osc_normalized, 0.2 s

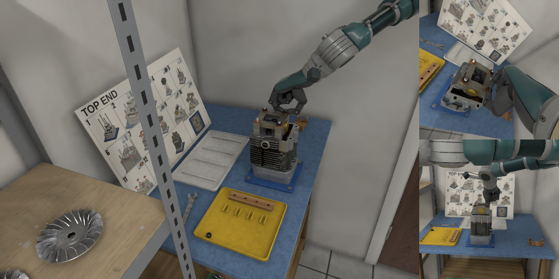R 473 -250 1002, 4 0 -100, 99 -14 4, 2, tips 17 34 106, 18 57 108, 6 45 63, -10 42 56, -22 42 51. Base. Camera 307 493 1443, 41 -72 -57, -90 -43 -10

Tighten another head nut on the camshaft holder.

[-0.003, -0.004, 0.002, -0.006, -0.009, -0.651, 1.00, 0.000, 0.000, 0.000, 0.000, 0.000, 0.000, 0.000, 0.000, 0.000, 0.000, 0.000, 0.000, 0.000, 0.000, 0.000, 0.000, 0.000, 0.000]
